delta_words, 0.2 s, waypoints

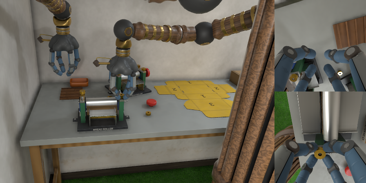R -42 453 954, 0 100 0, 58 0 81, 24, tips 0 -22 179, 21 1 178, 0 22 179, -22 0 179. L -319 405 1077, 0 100 1, -66 -1 75, 34, tips 0 26 178, 27 0 179, 0 -27 178, -26 0 179. Base. Camera 594, 3 41 91, 100 -6 0

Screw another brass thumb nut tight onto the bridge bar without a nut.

R right 0 ccw 24 open 6t500496499i504500499m500504499r496500499 L right 0 open 1t500500500i500501500m500500500r500499500
